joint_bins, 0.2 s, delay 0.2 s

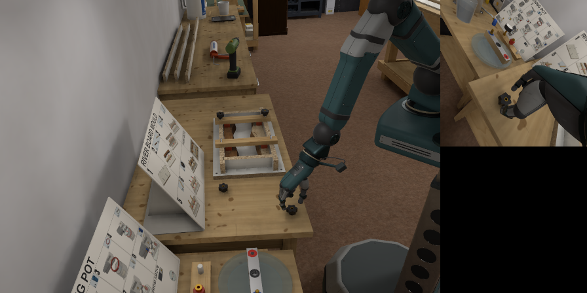R joints -68 40 122 -18 0, 239 476 2, 0 0 -100, 38 93 0, 28, tips 15 17 125, 15 77 125, 7 43 74. Torso joints 714. Base. Camera -182 1160 732, 61 -58 -54, -72 -69 -7

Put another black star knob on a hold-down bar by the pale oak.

128 132 127 126 128 74 128 128 128 128 128 128 128 128 128 128 128 128 128
